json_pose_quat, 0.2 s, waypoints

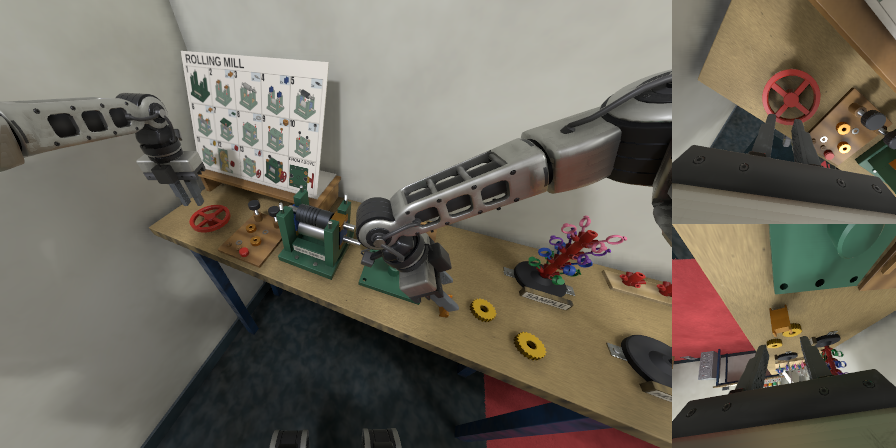R 330 -209 915, -14 -69 -71, 98 -20 0, 45. L 575 356 941, 0 0 -100, 0 -100 0, 24. Base. Camera 122 -1 1292, 72 -1 -70, -1 -100 0
{"right": {"position": [0.330, -0.209, 0.915], "rotation": [0.241, 0.714, 0.587, -0.296], "gripper": 0.045}, "left": {"position": [0.575, 0.356, 0.941], "rotation": [0.002, 1.000, -0.002, -0.001], "gripper": 0.024}, "base": [0.000, 0.000, 0.000]}

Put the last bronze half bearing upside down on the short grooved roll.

{"right": {"position": [0.330, -0.208, 0.915], "rotation": [0.242, 0.715, 0.586, -0.295]}}
